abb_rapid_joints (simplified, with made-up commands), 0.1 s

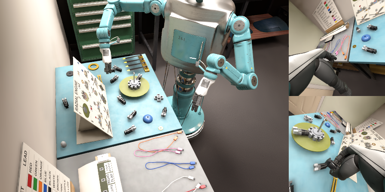R joints 10 83 -18 111 88 -42 -17, 429 -384 87, 0 -1 -100, 82 58 0, 18, tips 15 30 124, 21 63 125, 5 63 125. L joints 34 30 -27 131 22 -105 41, 454 195 135, 0 0 -100, -100 0 0, 96, tips 15 12 123, 21 -106 124, 4 -106 125. Torso joints 311. Base. Camera 1258 310 962, -61 -33 -72, -49 87 2
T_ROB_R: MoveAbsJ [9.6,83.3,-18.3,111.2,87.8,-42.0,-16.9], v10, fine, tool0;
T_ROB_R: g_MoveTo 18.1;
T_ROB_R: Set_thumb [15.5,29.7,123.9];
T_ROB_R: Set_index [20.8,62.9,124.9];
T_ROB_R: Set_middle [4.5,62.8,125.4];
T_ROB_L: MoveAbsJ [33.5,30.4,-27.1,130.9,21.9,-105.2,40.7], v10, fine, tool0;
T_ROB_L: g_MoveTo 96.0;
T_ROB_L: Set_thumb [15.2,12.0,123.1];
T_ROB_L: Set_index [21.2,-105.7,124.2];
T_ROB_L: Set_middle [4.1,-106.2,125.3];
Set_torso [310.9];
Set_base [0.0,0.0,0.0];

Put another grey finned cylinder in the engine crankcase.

T_ROB_R: MoveAbsJ [22.4,70.8,-22.0,109.0,89.4,-58.5,-32.5], v600, fine, tool0;
T_ROB_R: g_MoveTo 3.5;
T_ROB_R: Set_thumb [17.4,53.6,115.0];
T_ROB_R: Set_index [20.2,47.6,119.5];
T_ROB_R: Set_middle [4.8,53.4,121.8];
T_ROB_L: MoveAbsJ [33.5,30.4,-27.1,130.9,21.9,-105.2,40.6], v10, fine, tool0;
